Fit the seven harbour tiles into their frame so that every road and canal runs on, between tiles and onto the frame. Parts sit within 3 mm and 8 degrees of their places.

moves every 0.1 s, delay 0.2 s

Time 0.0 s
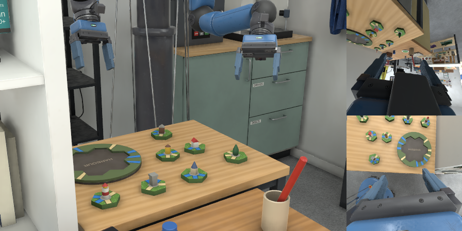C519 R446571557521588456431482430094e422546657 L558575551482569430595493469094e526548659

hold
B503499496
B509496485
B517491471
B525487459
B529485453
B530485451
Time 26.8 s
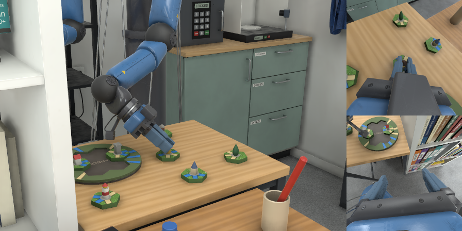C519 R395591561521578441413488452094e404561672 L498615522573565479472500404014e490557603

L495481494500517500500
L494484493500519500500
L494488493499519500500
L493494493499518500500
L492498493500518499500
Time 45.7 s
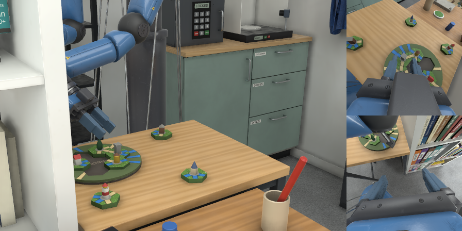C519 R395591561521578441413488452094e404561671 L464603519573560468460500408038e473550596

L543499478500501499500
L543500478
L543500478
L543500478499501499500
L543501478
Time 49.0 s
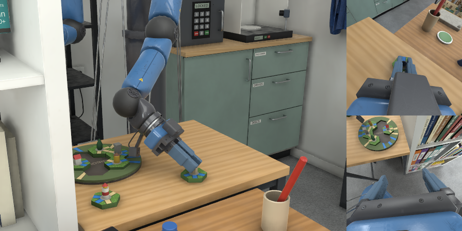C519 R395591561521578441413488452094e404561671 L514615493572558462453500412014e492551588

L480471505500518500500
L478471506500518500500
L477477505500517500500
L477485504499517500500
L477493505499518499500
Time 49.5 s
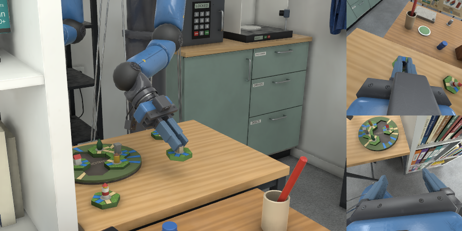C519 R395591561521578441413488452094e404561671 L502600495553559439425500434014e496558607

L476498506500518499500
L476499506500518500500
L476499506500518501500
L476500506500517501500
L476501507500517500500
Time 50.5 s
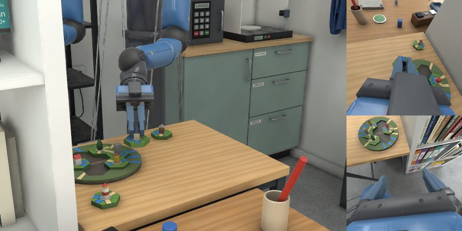C519 R395591561521578441413488452094e404561671 L476598502505559419400500494014e502561624

L476500508499518500500
L475499508499517500500
L475500509500517500500
L476500509501518500500
L477500510500518500500
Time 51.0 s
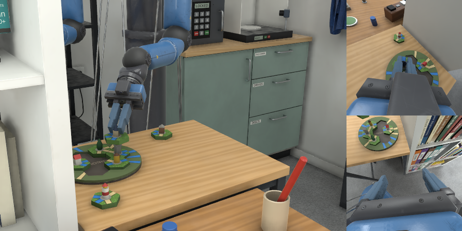C519 R395591561521578441413488452094e404561671 L462598506478558422404500527014e503561627

L476500510500518500500
L476500510500518500500
L476499510500518500500
L476500510500518500500
L478503509500518500500
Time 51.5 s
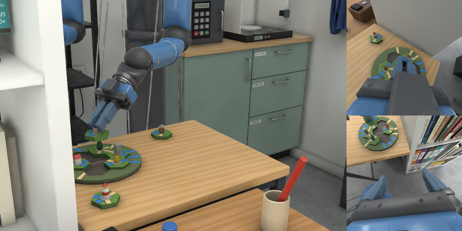C519 R395591561521578441413488452094e404561672 L447598512451558436421500561014e502561626

L481507509500518500500
L485511507500515500500
L490514505500511500500
L495516503500506500500
L499516501500502500500
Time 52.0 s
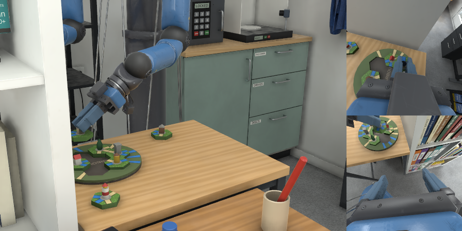C519 R395591561521578441413488452094e404561672 L438603516434558453442500581014e501561620

L500513501
L500509501
hold
L500501500
hold
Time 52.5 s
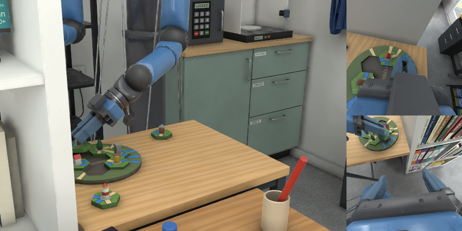C519 R395591561521578441413488452094e404561672 L437609517433558454443500582014e500561619

hold
hold
L501502500
L501504500
L500505500
L500505500
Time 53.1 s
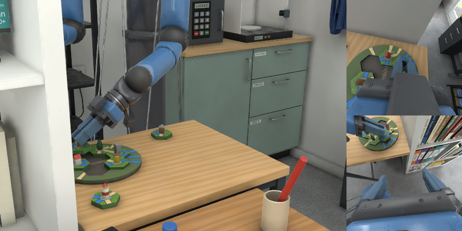C519 R395591561521578441413488452094e404561672 L438610517433558454443500582014e500561619

L500505500
L500504500
L501503500
L502503500
L502504499
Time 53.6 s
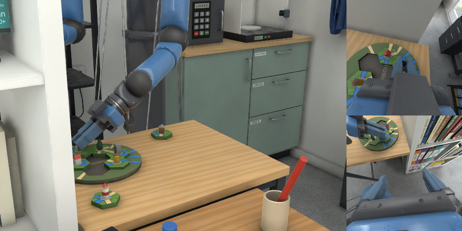C519 R395591561521578441413488452094e404561671 L438613517433558454443500582014e500561618

L501504499
L500504500
L499503500
L499502500
hold
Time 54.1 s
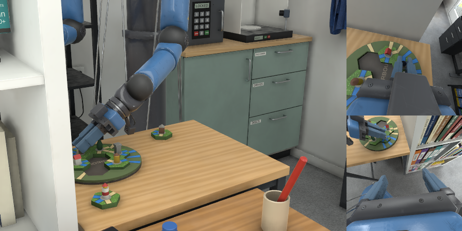C519 R395591561521578441413488452094e404561671 L438615516433558454443500582014e500561617

hold
hold
L500500501500500500524
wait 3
L500500500
hold
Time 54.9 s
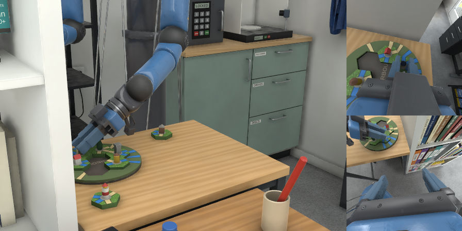C519 R395591561521578441413488452094e404561672 L438615517433558454443500582038e500561617

hold
hold
L500493500
L501486501500499500500
L507479505500496500500
L514475510500492500500
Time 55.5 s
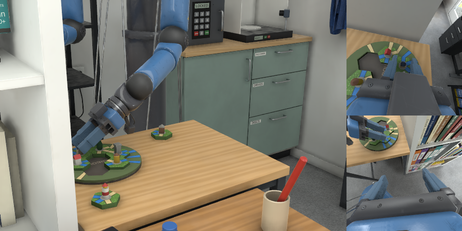C519 R395591561521578441413488452094e404561671 L438611517434558453442500582038e500561618

L521479516500488499500
L527484521500485499500
L533491525501484500500
L536497528501484500500
L537500529500484500500
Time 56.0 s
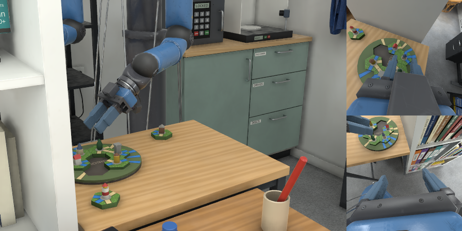C519 R395591561521578441413488452094e404561671 L453602528448560438423500564038e506561638

L537501529500484500500
L537501529501484499500
L537501529501483499500
L537502529500483500500
L537505529500484500500
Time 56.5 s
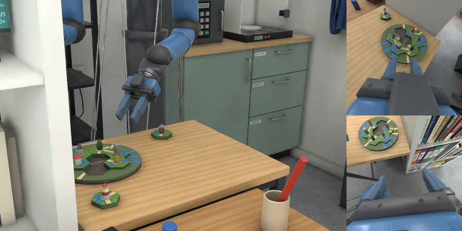C519 R395591561521578441413488452094e404561671 L474603545471561426407500537038e513554661

L535508527501484499500
L531509524501484499500
L525508519501486500500
L518506513501490500500
L510503506500494500500
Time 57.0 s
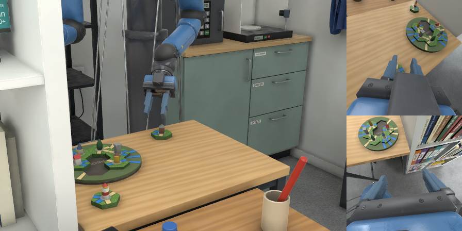C519 R395591561521578441413488452094e404561671 L490607558492562422400500510038e520546675

hold
hold
hold
L500500500
L500501500
L500504500
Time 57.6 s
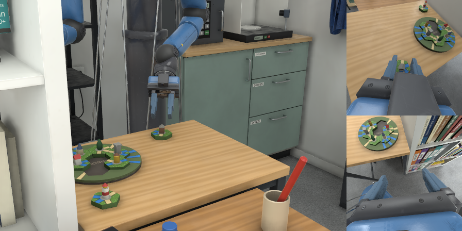C519 R395591561521578441413488452094e404561671 L492607559495562422400500506038e521546676

L500508500
L500513500
L500516500
L500515500
L500512500500500500462
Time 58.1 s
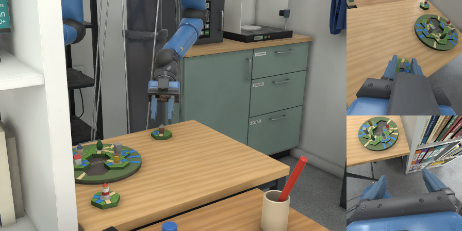C519 R395591561521578441413488452094e404561672 L492613559495562422400500506038e520547675

L500508500
L500504501
hold
L500500500
hold
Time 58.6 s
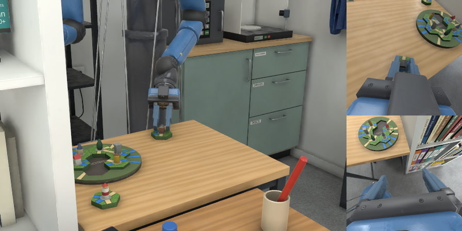C519 R395591561521578441413488452094e404561671 L492617559495562422400500506016e520547674

hold
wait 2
L495496494500504500500
L490490486500508500500
L486484478500510500500
L483479473500512500500
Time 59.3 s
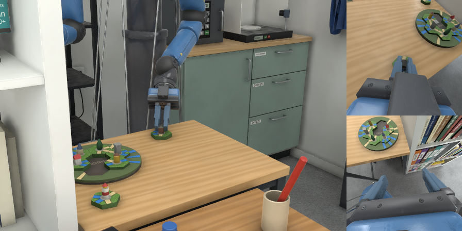C519 R395591561521578441413488452094e404561672 L490616557492562422401500511016e517549673

L479474468500514500500
L476471464500514500500
L475472462500514500500
L476474462500515500500
L476480462500515500500
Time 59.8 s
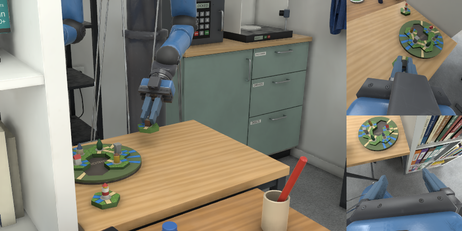C519 R395591561521578441413488452094e404561672 L480602540474562426406500534016e509556659

L476487462500514500500
L476492462500514500500
L476497463500514500500
L477499463500514500500
L477500463500514500500
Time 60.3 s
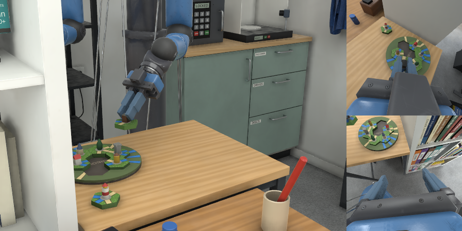C519 R395591561521578441413488452094e404561672 L466594518454562436419500559016e504561632

L479503466500514500500
L481508470500513500500
L485514477500511500500
L489519483500509500500
L494522491500506500500
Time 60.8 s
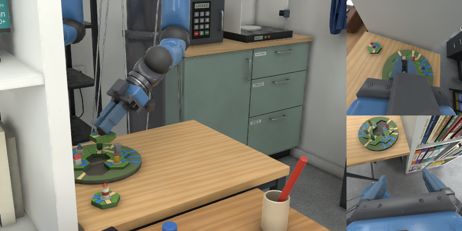C519 R395591561521578441413488452094e404561672 L453598498438562452439500579016e500558606

L499522498
L501518501
L500512501
L500506501
hold
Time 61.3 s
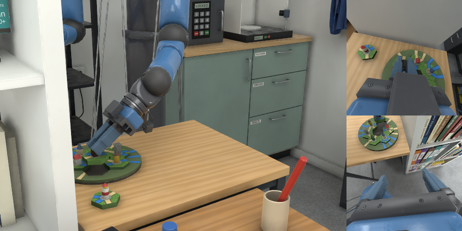C519 R395591561521578441413488452094e404561672 L452608496435562455443500582016e500557600

hold
L500500500
hold
L500501500
L500504500
L500505500
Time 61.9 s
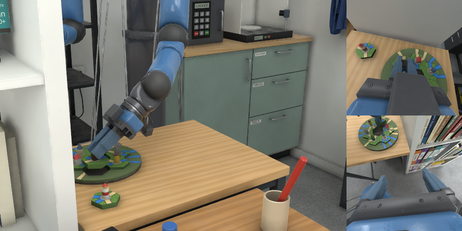C519 R395591561521578441413488452094e404561671 L452610496435562455443500582016e500557600

L500505500
L500505500
L500504500
L500503500
L500503502
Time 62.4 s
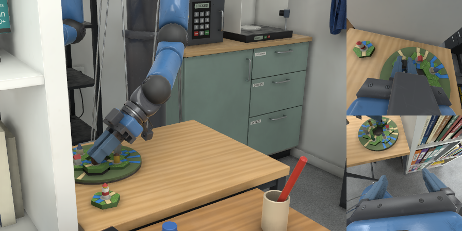C519 R395591561521578441413488452094e404561671 L452613496435562455443500582016e500556599

L500504502
L500504501
L500503500
L500503499
L500502499
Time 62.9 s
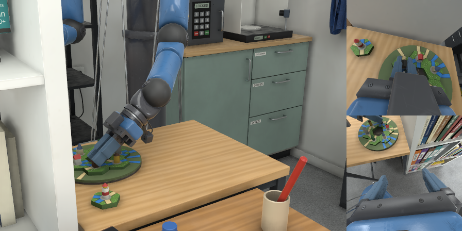C519 R395591561521578441413488452094e404561672 L452615496435562455443500582016e500556599

hold
hold
L500501500500500500522
hold
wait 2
L500500500
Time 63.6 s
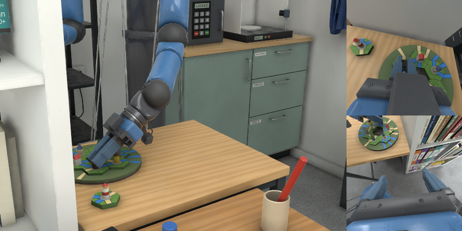C519 R395591561521578441413488452094e404561672 L452616496435562455443500582024e500556598

hold
hold
hold
hold
L500493500
L500485500
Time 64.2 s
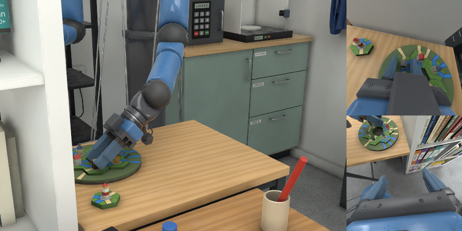C519 R395591561521578441413488452094e404561671 L452616496435562455443500582038e500556598

L500478500
L500475500500499500500
L502478496500495499500
L503483491501492499500
L504491485502488498500
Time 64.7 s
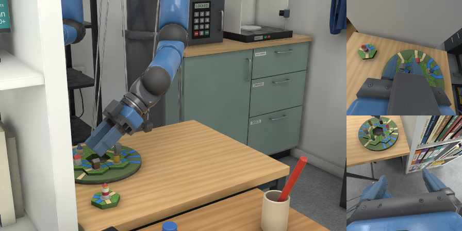C519 R395591561521578441413488452094e404561671 L453604495438563452439500579038e500557601

L506498480502485498500
L507501478502484498500
L508501477502484498500
L508500477502484498500
L508500477502484498500
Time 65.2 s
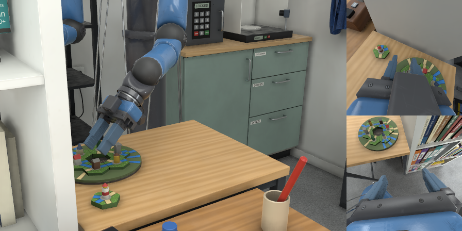C519 R395591561521578441413488452094e404561672 L456603483456567440419500559038e498556597

L509500477503483498500
L508500477503483499500
L508502477503484499500
L509505478503484499500
L508507480503484499500
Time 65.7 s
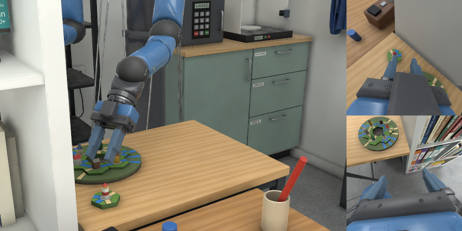C519 R395591561521578441413488452094e404561672 L461604470478571433405500530038e493551587

L507508482503484499500
L506507487502486499500
L504505491501489499500
L502503496501494500500
hold
